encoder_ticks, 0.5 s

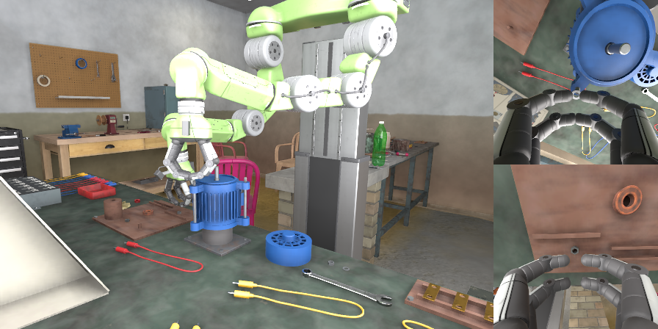R joints 6 -20 62 53 135 125 -140, 445 -238 32, -9 0 -100, 0 -100 0, 14, tips 18 -15 131, 18 15 131, -18 15 130, -18 -15 131. L joints -22 27 47 32 42 -129 12, 613 7 184, 7 5 -100, -57 82 0, 8, tips 18 12 131, 18 -12 131, -18 -6 130, -18 6 130. Torso joints 804. Base. Camera 1076 573 356, -75 -64 -18, -65 76 1
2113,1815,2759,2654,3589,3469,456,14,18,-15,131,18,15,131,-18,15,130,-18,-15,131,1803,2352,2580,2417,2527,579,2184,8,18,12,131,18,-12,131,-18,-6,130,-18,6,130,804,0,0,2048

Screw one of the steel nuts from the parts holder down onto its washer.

2111,1815,2758,2654,3589,3469,458,15,18,-15,131,18,15,131,-18,15,131,-18,-15,130,1804,2350,2581,2418,2527,580,2182,0,18,8,128,18,-5,127,-18,-4,128,-18,4,128,804,0,0,2048
